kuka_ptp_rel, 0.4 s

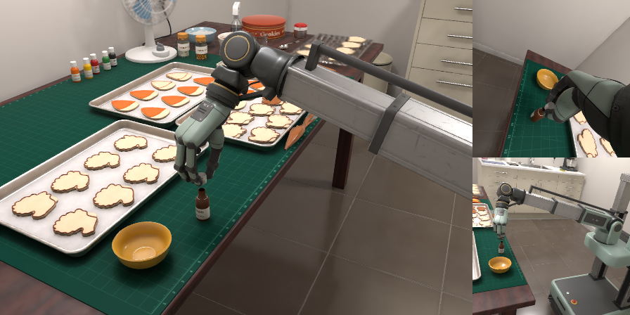R joints 7 102 164 154 38 -92 -71, 771 28 103, -1 4 -100, 36 93 3, 13, tips 16 34 124, 23 61 125, 6 63 125, -10 41 60. Torso joints 393. Camera 407 583 535, 40 -76 -51, -88 -47 0

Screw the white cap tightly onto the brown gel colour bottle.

PTP_REL {A1 -0.04, A2 -0.22, A3 0.1, A4 0.1, A5 0.03, A6 -0.07, A7 -0.43}
GRIP(0.0)
